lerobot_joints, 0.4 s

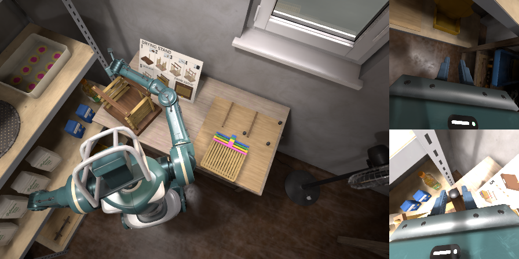R joints 101 4 -99 50 84 -54 30, 710 17 782, 62 23 -75, 36 -93 1, 36. L joints 20 62 -114 106 -42 -67 -3, 183 340 317, 62 13 -77, 63 -66 40, 22. Torso joints 393. Base. Camera -163 -210 1850, 34 -10 -93, -27 -96 0
{"right_j1.pos": 101.2, "right_j2.pos": 3.9, "right_j3.pos": -98.6, "right_j4.pos": 49.6, "right_j5.pos": 83.7, "right_j6.pos": -54.2, "right_j7.pos": 29.7, "right_grip.pos": 33, "left_j1.pos": 19.5, "left_j2.pos": 62.1, "left_j3.pos": -113.9, "left_j4.pos": 105.8, "left_j5.pos": -41.7, "left_j6.pos": -66.7, "left_j7.pos": -2.6, "left_grip.pos": 20, "t1.pos": 393.3, "forward.pos": 0.0, "left.pos": 0.0, "turn_left.pos": 0.0}

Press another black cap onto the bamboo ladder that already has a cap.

{"right_j1.pos": 105.6, "right_j2.pos": 9.0, "right_j3.pos": -100.5, "right_j4.pos": 58.9, "right_j5.pos": 85.0, "right_j6.pos": -55.3, "right_j7.pos": 33.9, "right_grip.pos": 33, "left_j1.pos": 19.5, "left_j2.pos": 62.1, "left_j3.pos": -113.9, "left_j4.pos": 105.9, "left_j5.pos": -41.8, "left_j6.pos": -66.8, "left_j7.pos": -2.7, "left_grip.pos": 20, "t1.pos": 393.1, "forward.pos": -0.1, "left.pos": 0.0, "turn_left.pos": 0.0}
